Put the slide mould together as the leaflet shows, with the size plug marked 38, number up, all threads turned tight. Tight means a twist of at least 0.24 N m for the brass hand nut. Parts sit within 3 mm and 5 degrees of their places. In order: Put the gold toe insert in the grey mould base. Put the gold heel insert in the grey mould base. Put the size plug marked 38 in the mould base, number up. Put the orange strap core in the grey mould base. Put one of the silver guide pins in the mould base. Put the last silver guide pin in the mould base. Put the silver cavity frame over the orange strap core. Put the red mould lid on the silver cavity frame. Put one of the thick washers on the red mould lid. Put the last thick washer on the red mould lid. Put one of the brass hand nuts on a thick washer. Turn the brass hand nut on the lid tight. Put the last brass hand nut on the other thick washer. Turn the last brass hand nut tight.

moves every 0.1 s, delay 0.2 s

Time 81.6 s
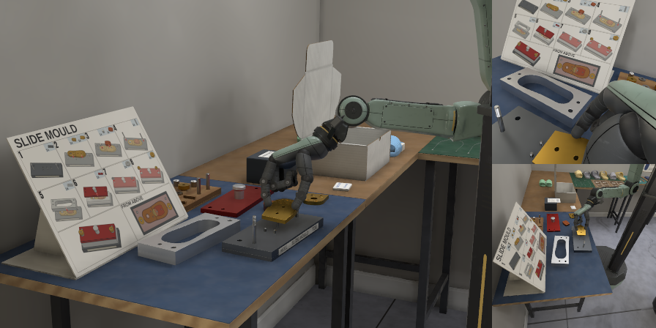C513 R522612641484588456405498530027t519526648i519590650m508554576r487551568e648563656

hold
R501500501496500501500
R502501501492501502500
R503501502491501502500
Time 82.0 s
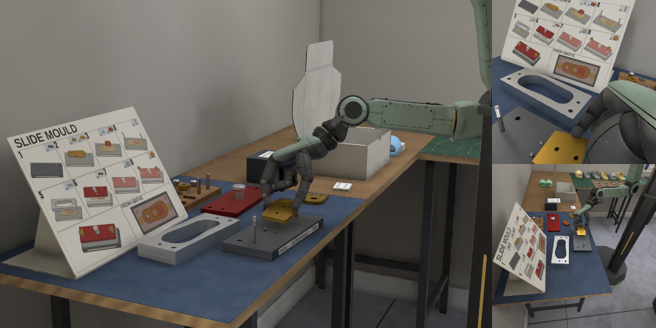C513 R522612641484588455405498530027t519526648i519590650m508554576r487551568e647563656

R502501502492501502500
hold
hold
hold
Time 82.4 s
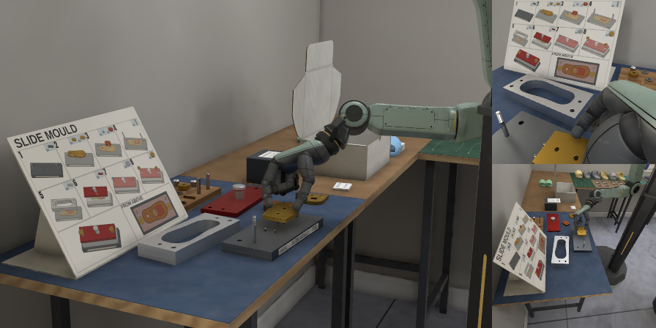C513 R523613641481581445405499532027t519526648i519590650m508554576r487551568e649562654

R501500500
R501501500499500501500
R501502500
R500503501500500500500
R500502500
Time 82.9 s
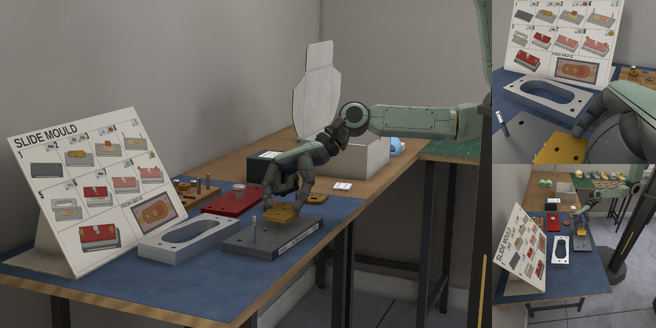C513 R523613641480581444405499532027t519526648i519590650m508554576r487551568e649562654

R500502500
hold
hold
hold
